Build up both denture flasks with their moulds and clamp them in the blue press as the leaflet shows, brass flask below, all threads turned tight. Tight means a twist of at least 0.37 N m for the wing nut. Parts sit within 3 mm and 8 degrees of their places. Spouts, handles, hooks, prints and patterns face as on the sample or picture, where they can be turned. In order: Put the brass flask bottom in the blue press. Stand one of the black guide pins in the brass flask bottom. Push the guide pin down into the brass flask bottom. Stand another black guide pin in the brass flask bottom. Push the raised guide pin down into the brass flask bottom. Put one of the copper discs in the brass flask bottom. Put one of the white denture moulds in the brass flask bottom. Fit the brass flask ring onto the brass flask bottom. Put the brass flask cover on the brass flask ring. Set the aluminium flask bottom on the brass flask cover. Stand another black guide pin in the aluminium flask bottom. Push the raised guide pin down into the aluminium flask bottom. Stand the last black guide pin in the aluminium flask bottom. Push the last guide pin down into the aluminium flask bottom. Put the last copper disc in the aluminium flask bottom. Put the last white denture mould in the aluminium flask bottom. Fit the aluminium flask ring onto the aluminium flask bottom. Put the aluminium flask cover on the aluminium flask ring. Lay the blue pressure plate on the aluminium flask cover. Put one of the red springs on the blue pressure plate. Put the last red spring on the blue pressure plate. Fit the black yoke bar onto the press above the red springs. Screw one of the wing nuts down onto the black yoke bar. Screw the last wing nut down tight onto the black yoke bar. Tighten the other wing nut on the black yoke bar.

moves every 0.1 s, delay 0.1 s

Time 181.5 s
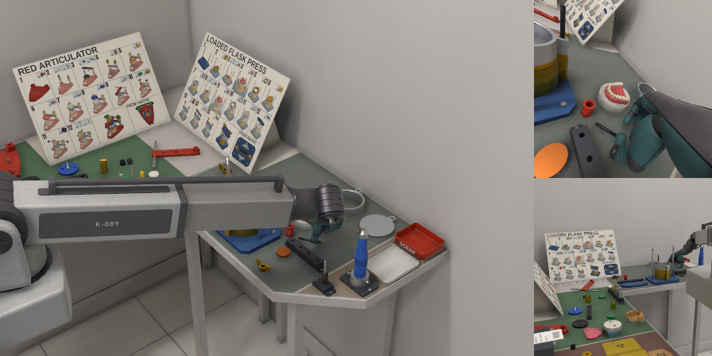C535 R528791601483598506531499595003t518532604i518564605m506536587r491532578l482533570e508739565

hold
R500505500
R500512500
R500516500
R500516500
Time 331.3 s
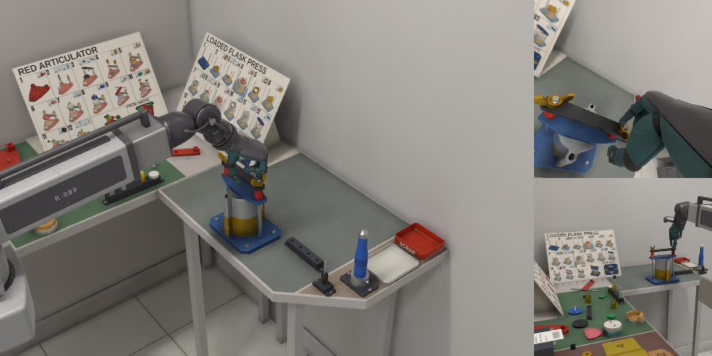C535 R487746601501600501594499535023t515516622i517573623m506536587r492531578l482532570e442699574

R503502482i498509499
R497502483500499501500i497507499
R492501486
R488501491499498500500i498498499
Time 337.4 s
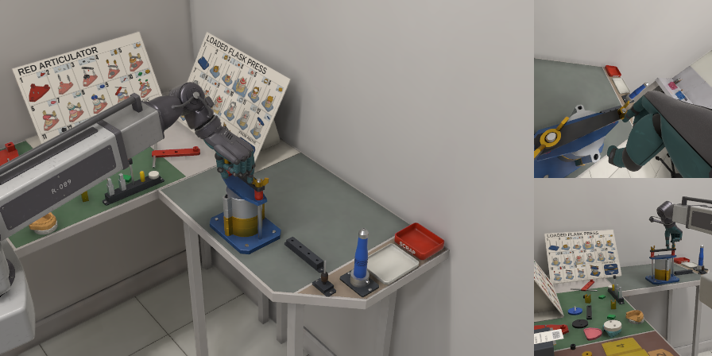C535 R479747604500600501593500464027t515516622i514580622m506536587r492531578l482532570e435699594

R509500516500517500500i505496501
R510500515500516500500
R508500512500509500500
hold
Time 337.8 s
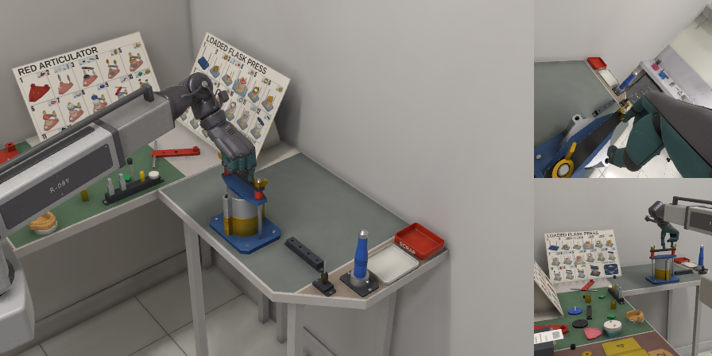C535 R481747608500600501580500440027t515516622i514579623m506536587r492531578l482532570e440699604

R506501507i506495501
hold
R505501506
R502501503i507494500
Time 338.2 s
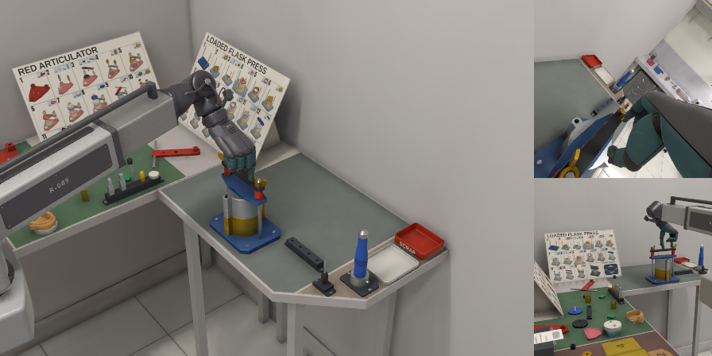C535 R481747608500600500577500436027t515516622i513580623m506536587r492531578l482532570e441699606

R499501500
R499500497
R499498496
R500494496
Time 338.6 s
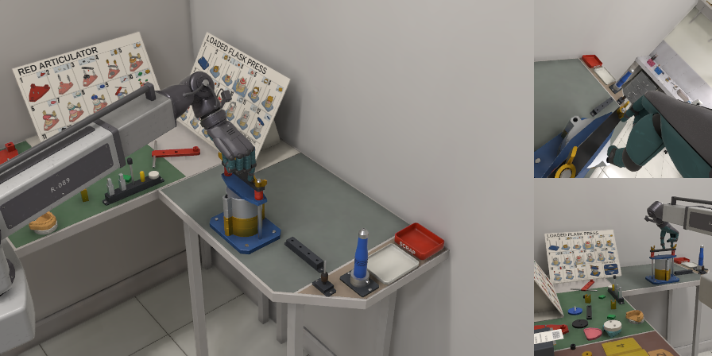C535 R481747607500600501578500437026t515516622i517578623m506536587r492531578l482532570e440699604

R500490497
R501485498i500499500
R501483499i499501500
R500487502500497500500i497504500
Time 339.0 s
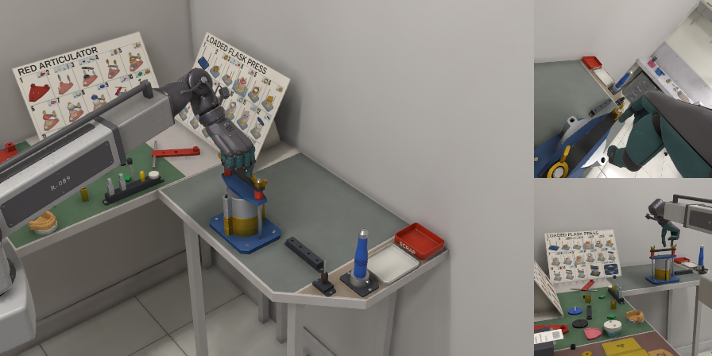C535 R480743606500600501579500438024t515516622i520574623m506536587r492531578l482532570e439696603

R497493507500493500500i496504500
R493498514500488500500i496503500
R491500520500485500500
R489501525500483500500
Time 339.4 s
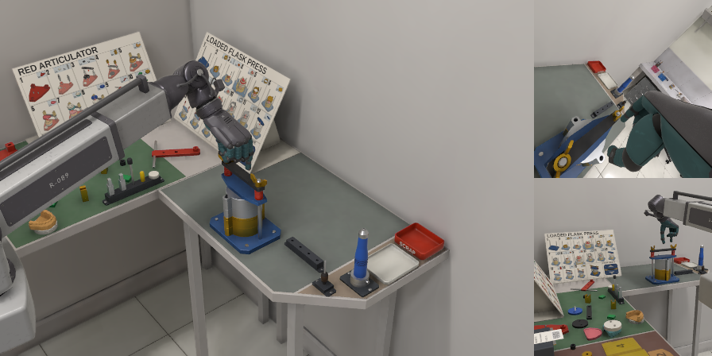C535 R479739609500600501584500446026t515516622i516579623m506536587r492531578l482532570e436693603

R488501526500482500500
R487500526500481500500
R488500525501482500500
R489500524501482500500
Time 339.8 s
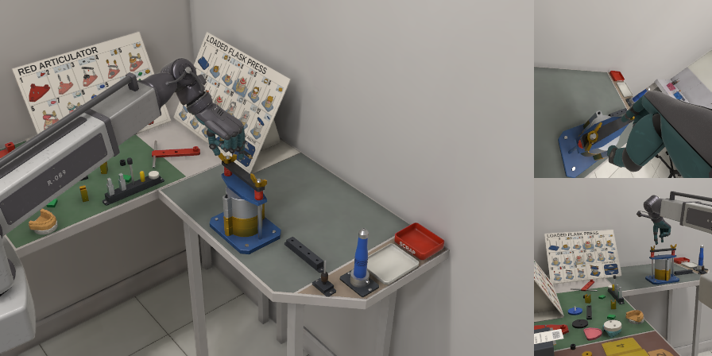C535 R473740620500600500595500469026t515516622i515579623m506536587r492531578l482532570e430693606

R489501522501484500500
R492504516500488500500
R496508510500493501500
R499506505
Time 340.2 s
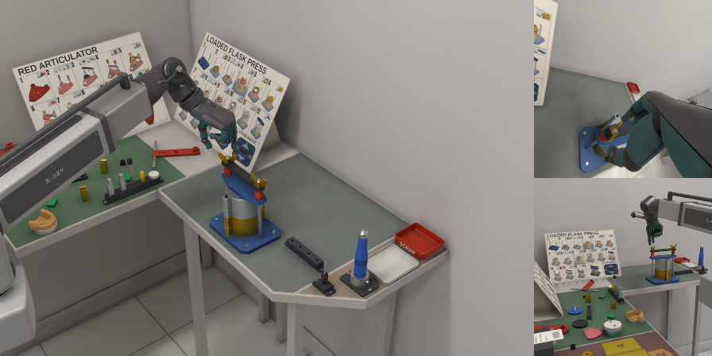C535 R469740629501600500600499491026t515516622i515579623m506536587r492531578l482532570e425694608

R501502501501499500500
R501500499
hold
hold
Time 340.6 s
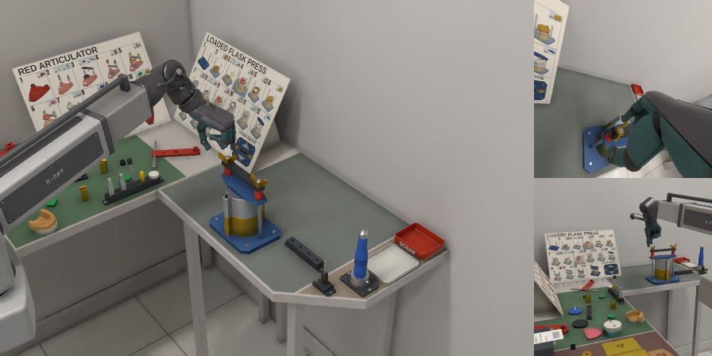C535 R468742630500600501600500494026t515516622i515579623m506536587r492531578l482532570e425695608

hold
hold
R502500499
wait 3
R501505499
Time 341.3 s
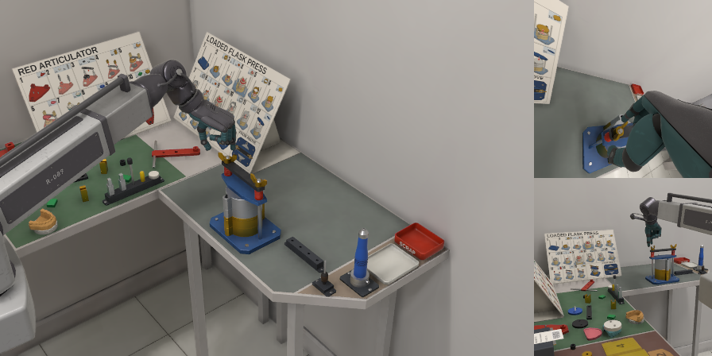C535 R468742630500600501600500494026t515516622i515579623m506536587r492531578l482532570e425695608

R501510498
R502511498
R503510498
R503507497
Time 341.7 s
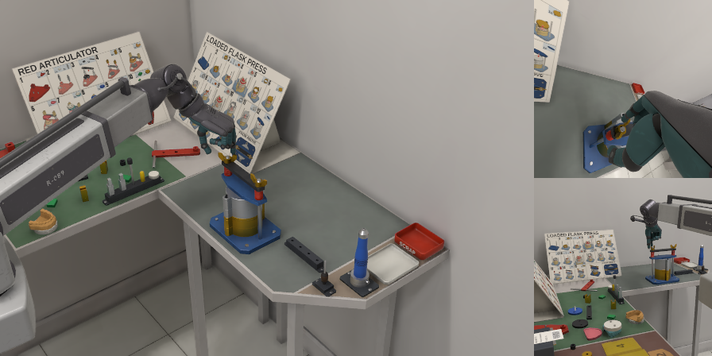C535 R468745630500600501600500494026t515516622i515579623m506536587r492531578l482532570e425698608

R503503495
hold
hold
hold
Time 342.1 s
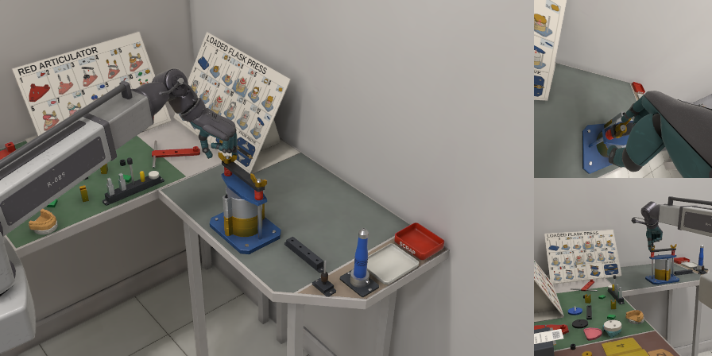C535 R469747629500600501600500494026t515516622i515579623m506536587r492531578l482532570e426699607

R502500499500507500500
R502500499500515500500
R502500499500518500500
R501500498500519501500
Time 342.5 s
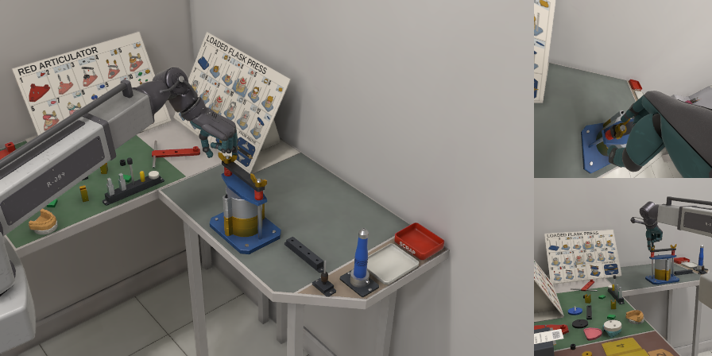C535 R469747629501600501599500485026t515516622i516578623m506536587r492531578l482532570e426699610

R501500497500519501500i498501500
R501500496499519501500
R500500495499519501500i495502499
R499501494499520501500
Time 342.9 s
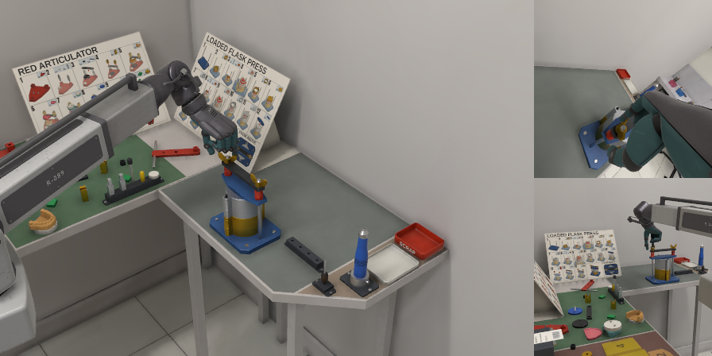C535 R470747630500600501592500460026t515516622i519578624m506536587r492531578l482532570e428699617

R499501494500521501500i493503499
R498501494499521501500i492502499
R497501494499521501500i491503499
R496501494499520501500i491503498
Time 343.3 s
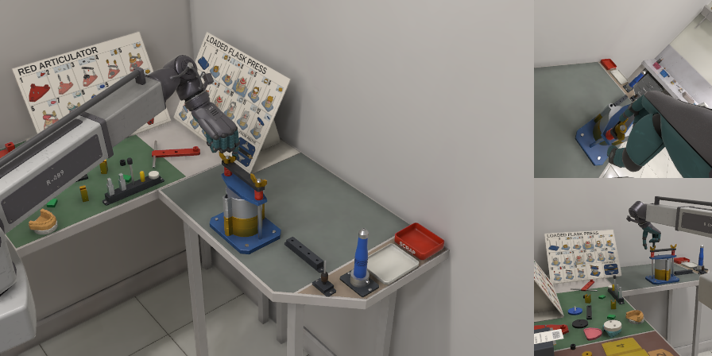C535 R470747630501600502579500438026t515516622i520578623m506536587r492531578l482532570e431698623

R495500493499514501500i490503498
R495500493i489503498
hold
Ri488503499
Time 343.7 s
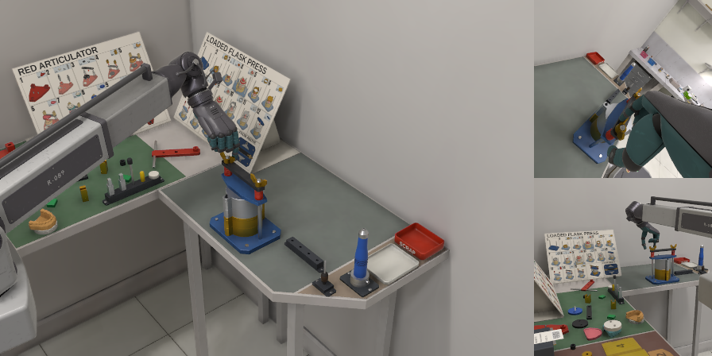C535 R471747631502600501568500427026t515516622i520578623m506536587r492531578l482532570e433699627

R495500493i488503499
R499500496i487503498
R502500500i487503498
R502500503
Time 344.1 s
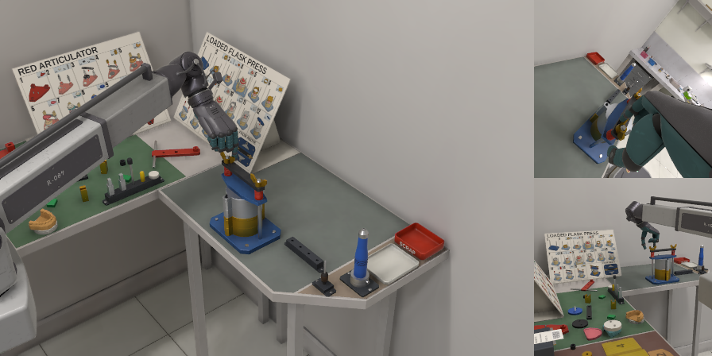C535 R471747631501600501568500427026t515516622i517578623m506536587r492531578l482532570e434699628

R501498503500503501500i490503498
R500494503
R501489503i492501498
R501485502i493500498
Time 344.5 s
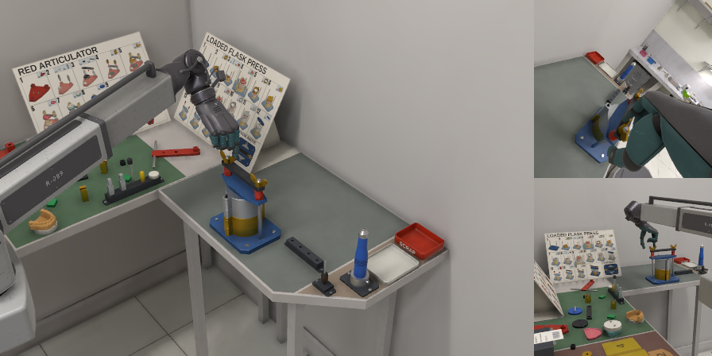C535 R472746633501600501566500425028t515516622i513581623m506536587r492531578l482532570e436698631

R501483500i498498499
R501486499499497500500i501497500
R500490499498493499500i502497501
R499490499497489497500
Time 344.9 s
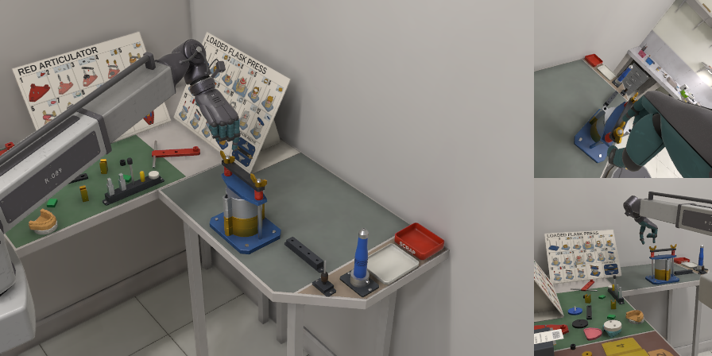C535 R472740633500600501567500426028t515516622i513581622m506536587r492531578l482532570e436693631

R497488498497486496500
R496486496497483495500
R495486495496482495500
R494486495496483495500
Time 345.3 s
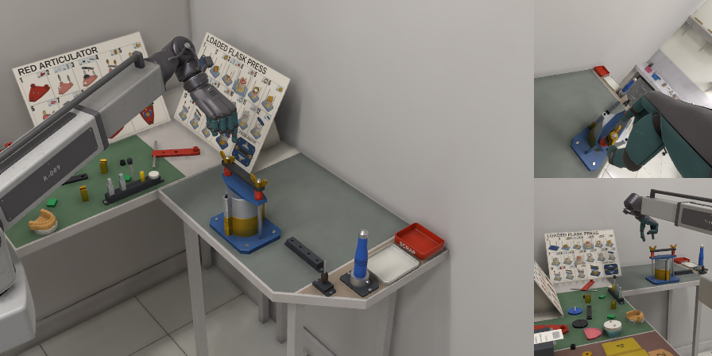C535 R471735632506600497580493440027t515516622i515579623m506536587r492531578l482532570e429690628

R494486495497483494500
R494486494498483494500
R495488494498484495500
R496491496499488496500
